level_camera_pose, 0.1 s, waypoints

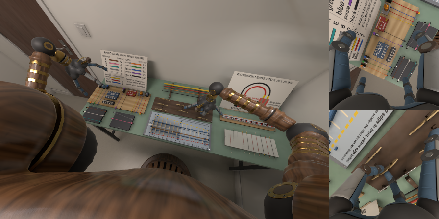R 307 787 434, 0 100 0, 23 0 97, 8, tips 0 -14 179, 140 0 163, 0 14 179, -146 0 158. L -488 572 561, 32 94 13, 79 -18 -59, 195, tips 0 110 179, 110 0 179, 0 -110 179, -110 0 179. Base. Camera 1634, 0 87 50, 100 0 0
R577697359500600500523500597008t500500500i500500500m500500500r500500500 L378643390532594513579482441195t500500500i500500500m500500500r500500500 B500500500

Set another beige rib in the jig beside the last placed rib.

R577697359500600500523500597002t500505500i506500494m500494500r499500500 B501500501
